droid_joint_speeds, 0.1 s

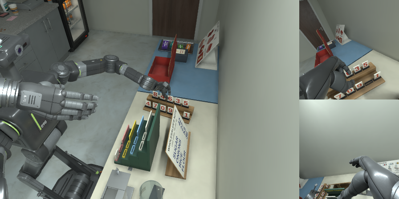R joints 112 38 -35 91 84 -101 87, 409 -153 730, 20 77 -60, 97 -23 3, 96, tips 15 -12 123, 21 106 124, 4 106 125, -13 107 122, -28 104 102. L joints 59 58 -61 92 27 -88 114, 555 467 194, 36 2 -93, -19 -98 -10, 8, tips 15 -30 124, 15 -63 125, 6 -44 74, -10 -40 66, -21 -39 60. Torso joints 381. Base. Camera 710 -496 1106, -20 69 -70, 96 27 -1

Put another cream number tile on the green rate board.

[0.00, 0.00, 0.00, 0.00, 0.00, 0.00, 0.00, 0.00, 0.000, 0.000, 0.000, 0.000, 0.000, 0.000, 0.000, 0.000, 0.000, 0.000, 0.000, 0.000, 0.000, 0.000, 0.000, 0.01, -0.24, 0.06, -0.88, -0.13, 0.51, -0.12, 0.91, 0.000, 0.000, 0.000, 0.000, 0.000, 0.000, 0.000, 0.000, 0.000, 0.000, 0.000, 0.000, 0.000, 0.000, 0.000, 0.000, 0.000, 0.000, 0.00]
